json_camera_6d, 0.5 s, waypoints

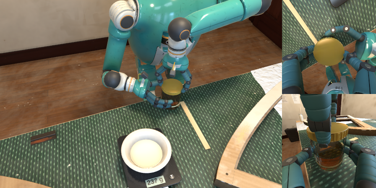R 114 5 899, 96 27 -2, -21 69 -69, 71, tips 0 -45 145, 12 43 147, -12 43 147. L 119 -34 860, 1 70 72, -96 -21 21, 70, tips 0 44 145, 12 -43 147, -12 -44 147. Camera 713, -1 -71 -71
{"right": {"position": [0.114, 0.005, 0.899], "rotation": [0.169, -0.673, -0.720, -0.207, 0.690, -0.694], "gripper": 0.071, "thumb": [0.000, -0.045, 0.145], "index": [0.012, 0.043, 0.147], "middle": [-0.012, 0.043, 0.147]}, "left": {"position": [0.119, -0.034, 0.860], "rotation": [-0.292, 0.686, -0.666, -0.956, -0.206, 0.207], "gripper": 0.070, "thumb": [0.000, 0.044, 0.145], "index": [0.012, -0.043, 0.147], "middle": [-0.012, -0.044, 0.147]}}

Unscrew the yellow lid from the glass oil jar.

{"right": {"position": [0.112, 0.005, 0.899], "rotation": [0.168, -0.671, -0.722, -0.209, 0.691, -0.692], "gripper": 0.057, "thumb": [0.000, -0.010, 0.137], "index": [0.012, 0.013, 0.141], "middle": [-0.012, 0.013, 0.141]}, "left": {"position": [0.120, -0.034, 0.861], "rotation": [0.595, 0.571, -0.566, -0.804, 0.431, -0.410], "gripper": 0.056, "thumb": [0.000, 0.009, 0.137], "index": [0.012, -0.014, 0.141], "middle": [-0.012, -0.014, 0.141]}}
